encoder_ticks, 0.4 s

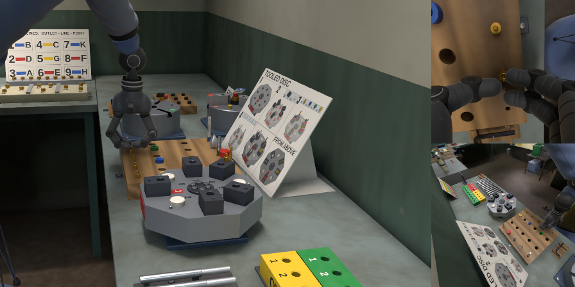R joints -21 126 19 139 -60 19 11, 482 -392 860, -3 2 -100, -82 57 4, 3, tips 0 -13 159, 15 12 160, -15 12 160. Torso joints 496. Camera -167 -1609 1356, 59 74 -33, 79 -61 3
1811,3481,2267,3631,1363,2264,2176,3,0,-13,159,15,12,160,-15,12,160,496

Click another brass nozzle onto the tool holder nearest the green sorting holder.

1811,3481,2267,3631,1363,2264,2176,0,0,-8,159,15,7,160,-15,7,160,496
